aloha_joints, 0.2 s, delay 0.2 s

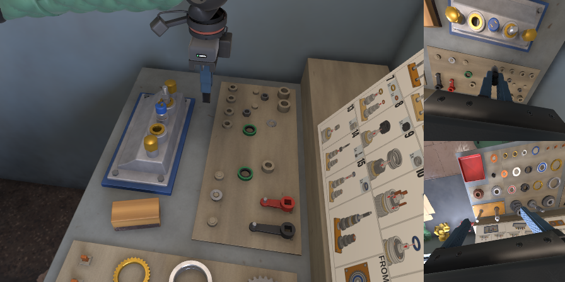R joints 108 43 -88 118 -71 96 -104, 633 -105 400, 0 0 -100, 0 100 0, 110. L joints 30 72 -20 102 76 -103 13, 677 641 165, 1 1 -100, 9 100 1, 11. Torso joints 668. Base. Camera 710 112 601, -2 65 -76, 100 6 2
[0.525, 1.255, -0.356, 1.776, 1.322, -1.791, 0.221, 0.10, 1.893, 0.744, -1.536, 2.055, -1.248, 1.679, -1.808, 1.00, 0.668, 0.000, 0.000, 0.000]

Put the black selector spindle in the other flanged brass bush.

[0.322, 1.455, -0.253, 2.001, 1.495, -1.670, 0.378, 0.00, 1.892, 0.743, -1.537, 2.053, -1.249, 1.679, -1.809, 1.00, 0.668, 0.000, 0.000, 0.000]
